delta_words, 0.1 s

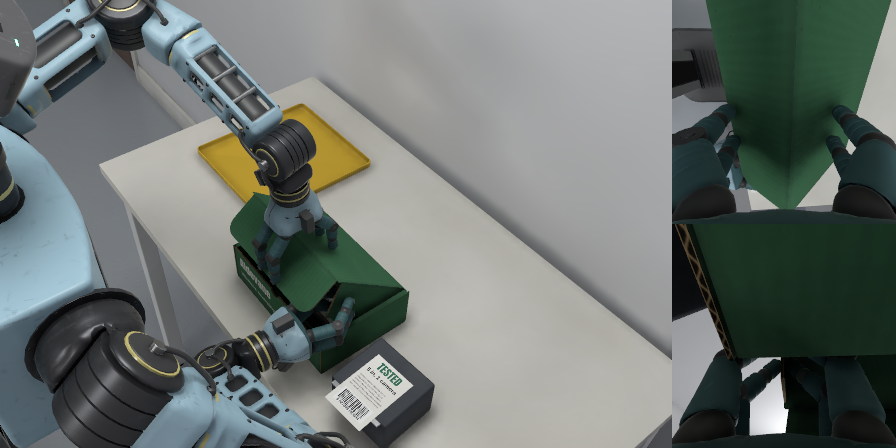R 18 892 687, 84 -6 54, -54 -8 84, 2, tips 19 -9 131, 19 9 131, -19 9 131, -19 -9 130. L -55 845 759, 5 100 4, 80 -6 60, 96, tips 19 56 131, 19 -56 131, -19 -56 131, -19 56 131. Base. Camera 1020, 1 72 70, 100 -1 0

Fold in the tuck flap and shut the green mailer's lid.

R right 0 tipaway 0 open 16t500490499i500509500m500510500r500490500 L down 1 away 1 tipaway 0 close 1t500500501i500501500m500503500 B500500500
